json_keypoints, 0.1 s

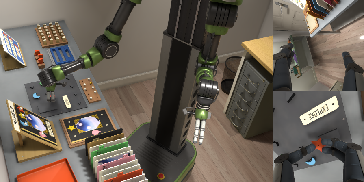R 485 -452 35, -6 -5 -100, 76 64 -8, 13, tips 0 -16 129, 12 15 131, -12 15 130. L 404 373 240, 69 32 -65, -59 -28 -76, 126, tips 0 75 145, 12 -74 147, -12 -74 147. Base. Camera 1414 687 1434, -62 -40 -68, -60 80 8
{"right": {"points": [491.6, -445.1, 154.8, 471.8, -462.2, 36.5, 497.3, -440.9, 33.8], "thumb": [0.0, -15.6, 129.2], "index": [11.5, 14.8, 130.5], "middle": [-11.5, 14.8, 130.5]}, "left": {"points": [321.4, 335.0, 318.0, 361.0, 353.1, 184.5, 447.1, 393.3, 295.4], "thumb": [0.0, 75.2, 145.4], "index": [11.5, -74.1, 146.5], "middle": [-11.5, -74.1, 146.5]}, "base": [0.0, 0.0, 0.000]}

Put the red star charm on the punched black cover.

{"right": {"points": [513.2, -372.4, 154.3, 495.0, -388.8, 35.9, 517.4, -369.2, 33.5], "thumb": [0.0, -13.8, 128.6], "index": [11.5, 13.1, 129.3], "middle": [-11.5, 13.8, 130.2]}, "left": {"points": [321.4, 335.4, 317.9, 361.1, 353.4, 184.4, 447.3, 393.7, 295.3]}, "base": [0.0, 0.1, 0.000]}
